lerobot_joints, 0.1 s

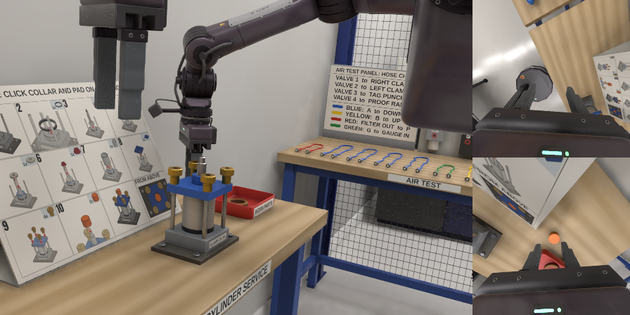R joints 93 23 -126 57 -62 21 83, 610 -239 68, -1 0 -100, 72 -70 -1, 40. L joints 147 61 -132 127 -83 25 29, 379 276 292, 0 0 -100, 88 -48 0, 62. Torso joints 786. Base. Camera 27 678 358, 45 -87 -21, -88 -48 8
{"right_j1.pos": 93.2, "right_j2.pos": 22.6, "right_j3.pos": -125.7, "right_j4.pos": 57.2, "right_j5.pos": -61.6, "right_j6.pos": 20.7, "right_j7.pos": 83.2, "right_grip.pos": 36, "left_j1.pos": 146.8, "left_j2.pos": 61.2, "left_j3.pos": -132.0, "left_j4.pos": 127.2, "left_j5.pos": -83.4, "left_j6.pos": 25.2, "left_j7.pos": 29.0, "left_grip.pos": 56, "t1.pos": 785.5, "forward.pos": 0.0, "left.pos": 0.0, "turn_left.pos": 0.0}

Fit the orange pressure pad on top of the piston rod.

{"right_j1.pos": 91.2, "right_j2.pos": 21.5, "right_j3.pos": -126.4, "right_j4.pos": 54.4, "right_j5.pos": -59.7, "right_j6.pos": 20.7, "right_j7.pos": 82.2, "right_grip.pos": 36, "left_j1.pos": 146.9, "left_j2.pos": 61.3, "left_j3.pos": -132.0, "left_j4.pos": 127.3, "left_j5.pos": -83.5, "left_j6.pos": 25.2, "left_j7.pos": 29.1, "left_grip.pos": 56, "t1.pos": 785.7, "forward.pos": 0.0, "left.pos": 0.0, "turn_left.pos": 0.0}
